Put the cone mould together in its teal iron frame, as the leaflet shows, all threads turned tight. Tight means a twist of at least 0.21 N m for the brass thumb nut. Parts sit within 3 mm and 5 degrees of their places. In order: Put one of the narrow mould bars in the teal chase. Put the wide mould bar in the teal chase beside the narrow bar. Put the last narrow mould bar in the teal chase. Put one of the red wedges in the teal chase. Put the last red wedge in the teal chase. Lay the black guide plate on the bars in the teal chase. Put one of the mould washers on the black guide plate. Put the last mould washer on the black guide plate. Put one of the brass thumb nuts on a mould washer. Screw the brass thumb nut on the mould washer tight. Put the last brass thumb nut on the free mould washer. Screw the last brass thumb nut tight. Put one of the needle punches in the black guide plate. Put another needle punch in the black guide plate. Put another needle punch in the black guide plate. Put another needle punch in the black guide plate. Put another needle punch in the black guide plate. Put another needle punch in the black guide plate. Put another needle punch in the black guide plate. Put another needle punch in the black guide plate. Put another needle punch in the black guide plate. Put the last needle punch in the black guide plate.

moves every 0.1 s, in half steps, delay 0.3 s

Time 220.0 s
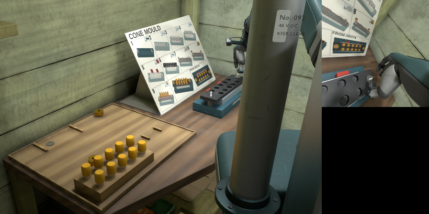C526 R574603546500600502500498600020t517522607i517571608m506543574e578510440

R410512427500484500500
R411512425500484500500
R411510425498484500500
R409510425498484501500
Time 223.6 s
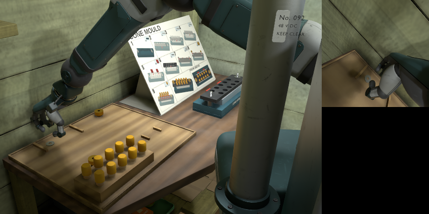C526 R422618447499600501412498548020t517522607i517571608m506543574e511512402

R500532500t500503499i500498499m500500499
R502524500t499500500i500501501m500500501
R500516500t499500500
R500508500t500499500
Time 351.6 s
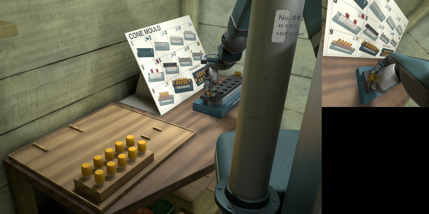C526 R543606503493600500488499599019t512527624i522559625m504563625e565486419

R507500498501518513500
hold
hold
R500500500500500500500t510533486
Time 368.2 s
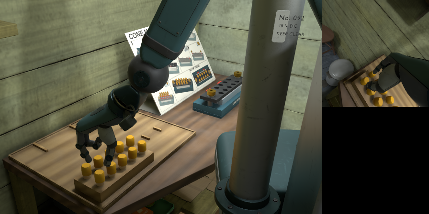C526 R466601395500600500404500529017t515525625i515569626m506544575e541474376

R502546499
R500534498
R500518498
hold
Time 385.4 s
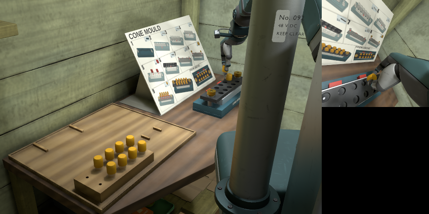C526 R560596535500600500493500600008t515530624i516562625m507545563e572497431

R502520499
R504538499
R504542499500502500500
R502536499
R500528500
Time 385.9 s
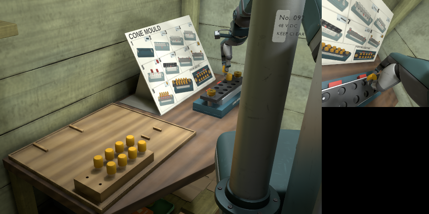C526 R561597535500600500493500600008t515530624i516562625m507545563e572498432

R500524500
R500514500
hold
hold
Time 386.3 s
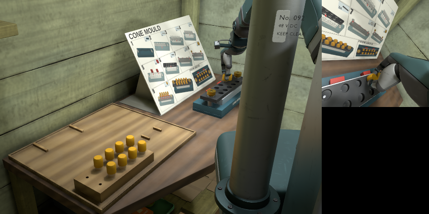C526 R561605535500600500493500600008t515530624i516562625m507545563e572502434

hold
Rt501506499i501494499
Rt500499500i500499500
Rt500498500i500502500
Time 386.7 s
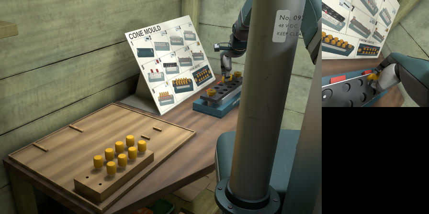C526 R561606535500600500493500600008t515530624i516562625m507545563e572502435

Rt500496500i500503500
hold
Rt500499500
Ri500502500m500499505
Rt500499500m500500506
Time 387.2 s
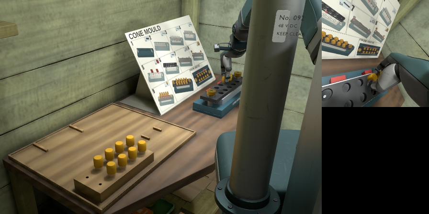C526 R561606535500600500493500600013t515527624i516565626m507545563e572502435

Rm499500507
Rm499500506
Rm500499505
hold
Rm500500502
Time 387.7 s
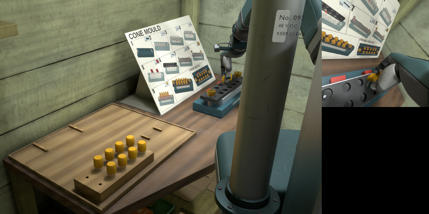C526 R561606535500600500493500600015t515526624i516567626m507544569e572502435

R500488500i499501500
R500466500
R491452487500498500500
R474454463500494500500
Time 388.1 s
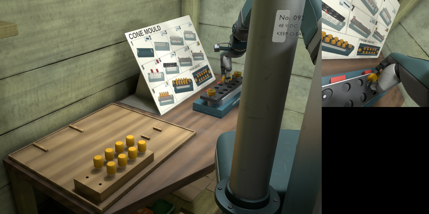C526 R561606535500600500493500600015t515526624i516568626m507543574e572502435

R457468438500492500500
R445486419500490500500
R439500409498488500500
R435506409498486500500
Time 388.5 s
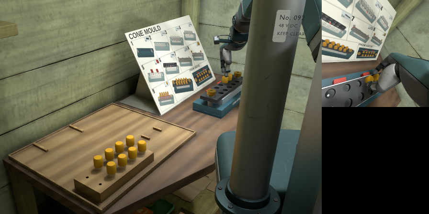C526 R559598532500600500491500600015t515526624i515569626m506543574e571496430

R434506408498484500500
R432506406498484500500
R432506406500484500500
R432506406500482500500
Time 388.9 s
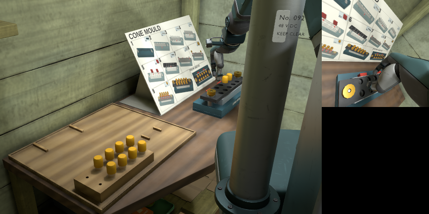C526 R547597514500600500483500599015t515526624i515569626m506543574e567487420

R432506406498482500500
R432506406498480500500
R432506406498480500500
R432506406498478500500
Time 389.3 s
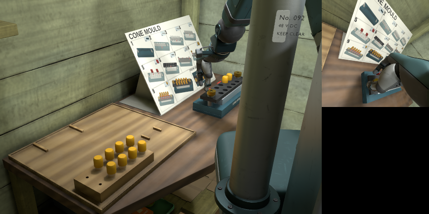C526 R534598494500600501471499596015t515526624i515569626m506543574e563480411

R432506406500478502500
R430506405500476502500
R430506405498476500500
R431506403498474500500
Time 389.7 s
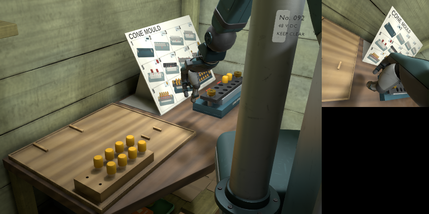C526 R521600474501600500457500590015t515526624i515569626m506543574e559476402

R431506403498472500500
R431506403500472502500
R431506403500472502500
R429504403498472501500
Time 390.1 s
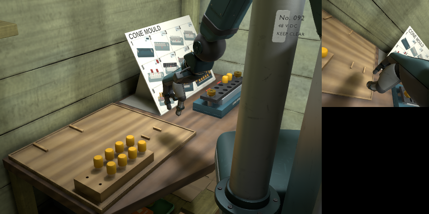C526 R508601455501600500441500581015t515526624i515569626m506543574e556474395

R429506401498470500500
R429506401498470500500
R432506399500470502500
R432506399500470502500
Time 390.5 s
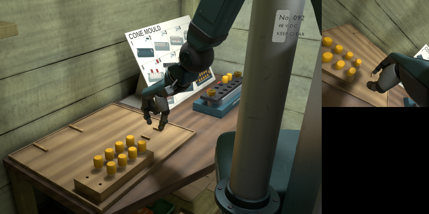C526 R495602435500600500426500567015t515526624i515569626m506543574e551473389

R434508404498472501500
R438514413498474500500
R452524433500480500500
R474534463500490502500
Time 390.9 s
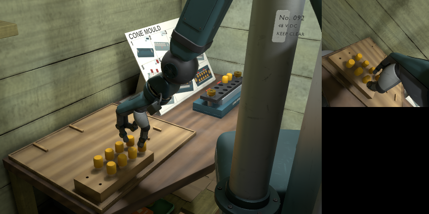C526 R482603416500600501413500549015t515526624i515569626m506543574e546474383

R489530485
R496516493
hold
hold
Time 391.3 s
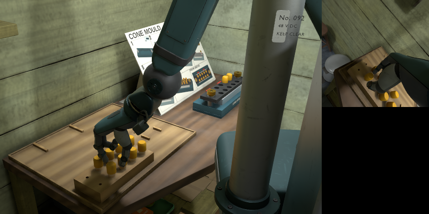C526 R474608403501600501407500537015t515526624i515569626m506543574e538477381

hold
hold
Rt500504501i500494500
hold
Rt500504500i501493499
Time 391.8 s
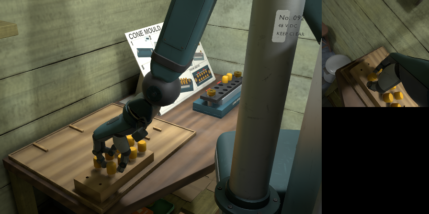C526 R473610402500600500407500537015t515526624i515569626m506543574e536478381

Rt500506500i501493500
Rt500504499i500496499
Rt501508498i501492498m500500498
Rt501513496i502487495m500500497
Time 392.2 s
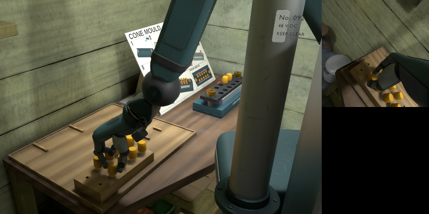C526 R473610402500600500407500537010t515529625i515563626m506543574e536478381

Rt501514495i502486495m500500497
R500496500t501514496m500500497
R500480500m500500497
R500460500m500500497
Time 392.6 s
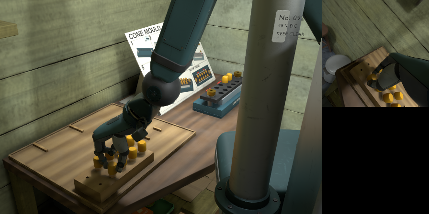C526 R473610402500600500407500537008t515530625i515562626m506544572e536478381

R502448500m500500497
R503444503
R512446519500506500500m500500497
R526452539500512500500
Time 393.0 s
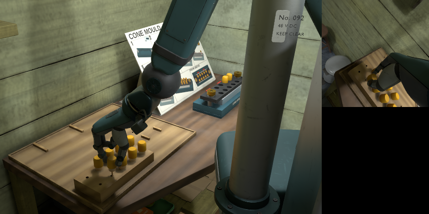C526 R473605402500600500407500537008t515530624i515562625m506544569e540476380

R542468564500520500500m500500497
R554484583500526498500
R562492593500528498500
R565494598500530498500m500501498
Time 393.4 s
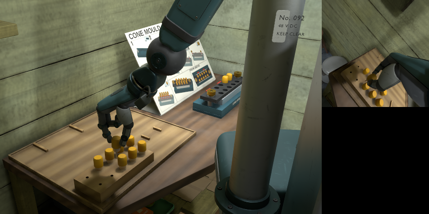C526 R476594408499600500409499542008t515530624i515562625m507544566e550471377

R567494598500530500500
R567494600500530500500
R567494600502530499500
R567494600502528499500
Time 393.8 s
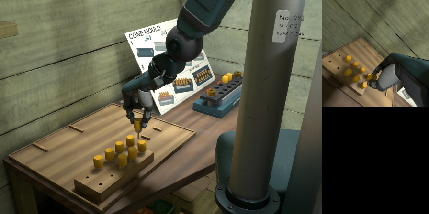C526 R488592426500600499420500560008t515530624i515562625m507545563e556470379

R568494601502528499500
R568494601500528498500
R569494599500528500500
R569494599502526500500
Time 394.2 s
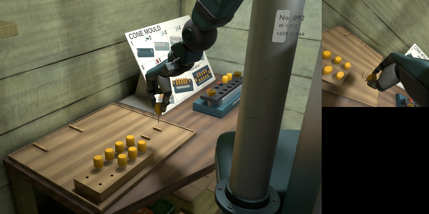C526 R501591445500600500434500575008t515530624i515562625m507545562e559470384

R571494599502524499500
R571494599502524499500
R569494599500522498500
R569494597502522499500
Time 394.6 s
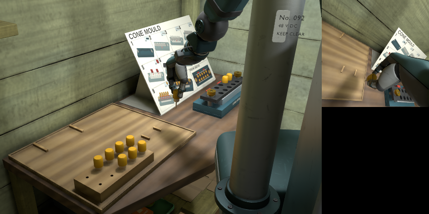C526 R514590465500600499450501587008t515530624i515562625m507545562e561471391

R569496597502520500500
R569494597502520500500
R569494597500518498500
R569494597500516498500
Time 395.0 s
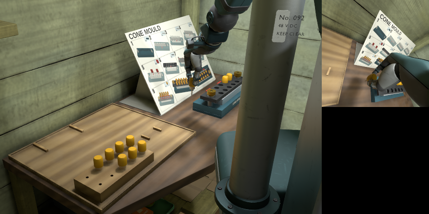C526 R527588485500600499465501594008t515530624i515562625m507545562e563474399

R568494594502516500500
R568494594502516500500
R566496594502514500500t502514496
R563502589502514500500
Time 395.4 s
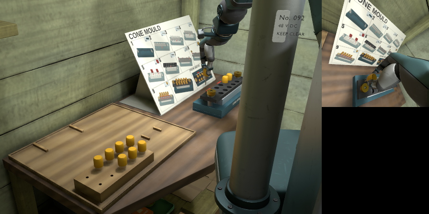C526 R540587505500600499477501597008t515530624i515562625m507545562e566479409

R553518570502510500500
R538536548502506499500
R521544525
R508542510
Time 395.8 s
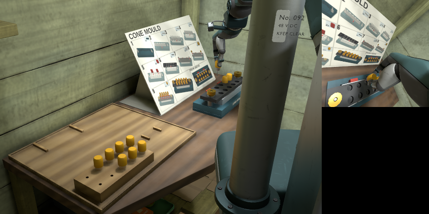C526 R552587524500600499487501599008t515530624i515562625m507545562e569486420

R502524500
hold
hold
hold
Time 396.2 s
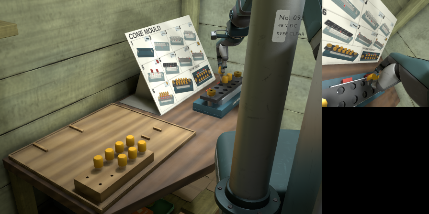C526 R556595528500600500489500599008t515530624i515562625m507545562e570493427

hold
R502518499500502500500
R502536499
R502542499
R502536499
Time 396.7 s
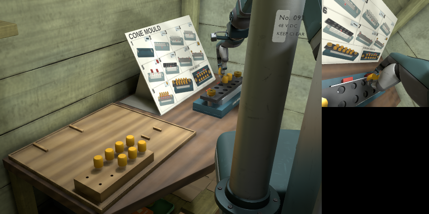C526 R556596528500600500489500599008t515530624i515562625m507545562e570493427

R500528498
R500524500
R500516500
hold
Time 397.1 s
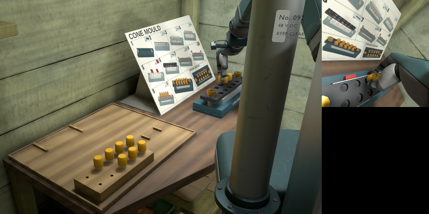C526 R556603528500600500490500599008t515530624i515562625m507545562e570497430

hold
Rt501507498i501494498
Rt500499500i500499500
Rt500498500i500502500
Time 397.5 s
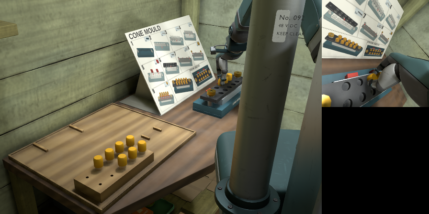C526 R556606528500600500490500599008t515530624i515562625m507545562e570498431

Rt500496500i500504500
Rt500496500
hold
Rt500499500i500502500m500499505
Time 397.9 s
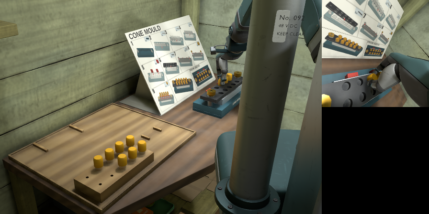C526 R556606528500600500490500599011t515529624i515563626m507545562e570498431

Rm500499506
Rm500500507
Rm500498504
Rm500498504
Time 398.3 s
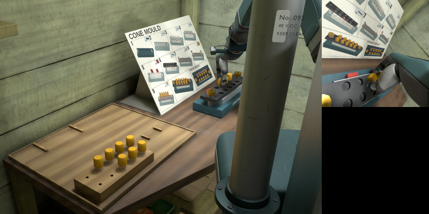C526 R556606528500600500490500599015t515525624i515567625m507544565e570498432

Rm500499503
hold
R500486500t500499500i500501500
R500464500m499501502
R489452487500498500500
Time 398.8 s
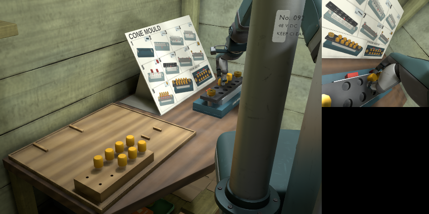C526 R556606528500600500490500599015t515525624i515568625m507542572e570498431

R470456462500494500500
R451470439500490500500
R437488421498488500500
R430500413498486500500
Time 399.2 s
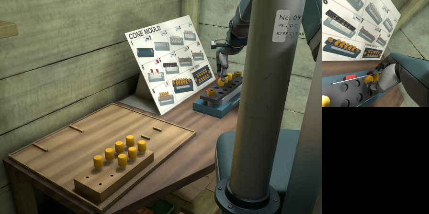C526 R555601527500600500489500599016t515525624i515569626m506543574e570495429

R427506411498484500500
R427506409500482500500
R425506408500482500500
R425506408498480500500
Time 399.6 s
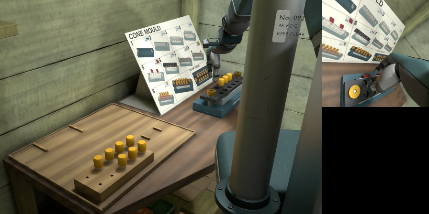C526 R544597512500600500481500598017t515524624i515569626m506543574e566486419

R423508408498480500500
R425508408498480501500
R425506408498478501500
R423506408500476500500
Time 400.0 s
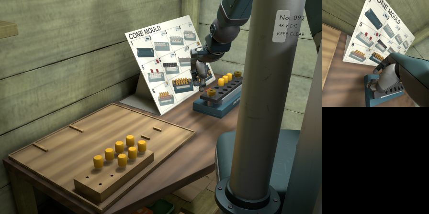C526 R529598493500600500467500594017t515524624i515569626m506543574e561480410

R423506408500476500500
R423506408498476501500
R421506407498474501500
R422506405498474500500
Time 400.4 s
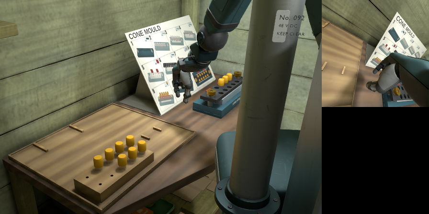C526 R515600474500600500453500588017t515524624i515569626m506543574e557477402

R424506406500472500500
R424506406500472502500
R422506405500472502500
R422506403498472500500
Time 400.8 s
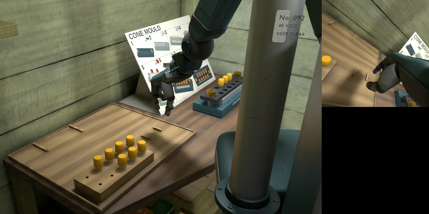C526 R500601455500600500437500578017t515524624i515569626m506543574e552475396

R424506404498472500500
R424506404500472502500
R422506403500472502500
R425510408498474501500
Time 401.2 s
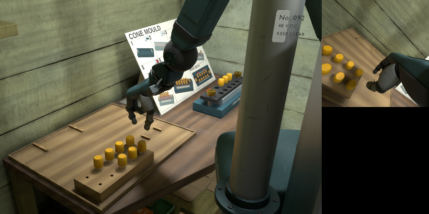C526 R486602436501600500423500563017t515524624i515569626m506543574e547475390

R432516414498476500500
R450524435500482500500
R472532462500490502500
R487530485
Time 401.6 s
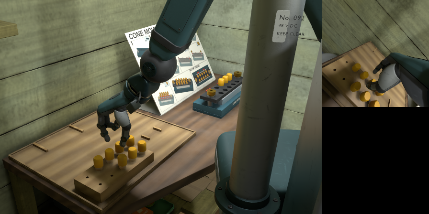C526 R471604417500600500412500547017t515524624i515569626m506543574e540477385

R495516495
hold
hold
hold
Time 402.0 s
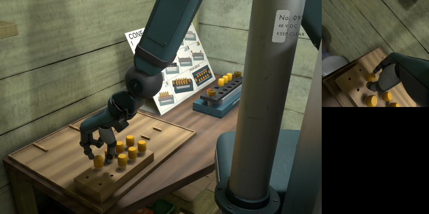C526 R464609409500600500408500539017t515524624i515569626m506543574e533480384

hold
Rt500505500i500495500
hold
Rt500505500i500494500
Rt500504500i500494500
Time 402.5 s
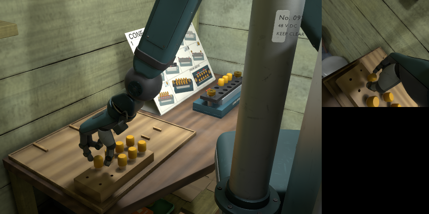C526 R464610408500600500408500539017t515524624i515569626m506543574e532481384

Rt500504500i500494500
Rt500502499i500496499
Rt501507498i501492497m500500498
Rt501512496i502488495m501500497
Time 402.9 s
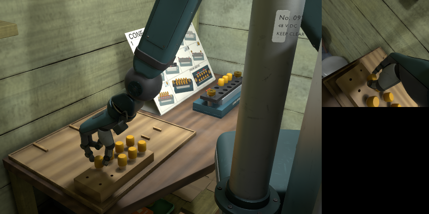C526 R464610408500600500408500539009t515529624i515564626m506543574e532481384

R502498500t501513496i502488496
R502480500t501514496i502488496m500500497
R500460500m500500497
R500446500i502487496m500500497
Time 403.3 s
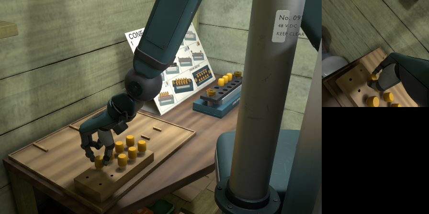C526 R464610408500600500408500539008t515530624i515562625m506543573e532481384

R503442503m500500497
R516446520500506500500
R531454540498512500500m500500497
R549470563498518500500
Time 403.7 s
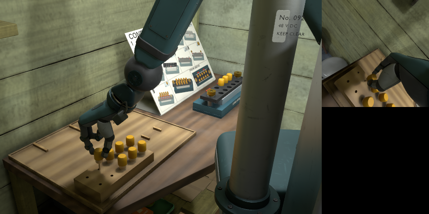C526 R464603408500600500408500539007t515530624i516562625m507543569e537477382

R561484580500524500500m500500497
R569492590500526500500
R572492593500528498500
R574494594500528498500m500501499
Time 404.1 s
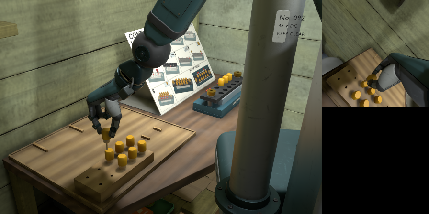C526 R470594416500600500411500547007t515530624i516562625m507544566e547473380

R574494596500528500500
R574494596500528500500
R576494596500528498500
R576494596502528499500
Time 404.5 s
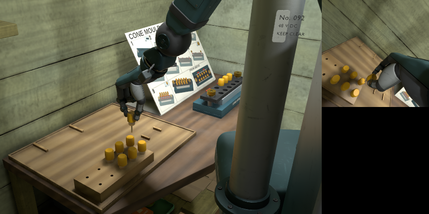C526 R484592434500600499422500563008t515530624i516562625m507544564e553471384

R576494596502526500500
R576494594502526499500
R578494597500526498500
R578494595500526498500
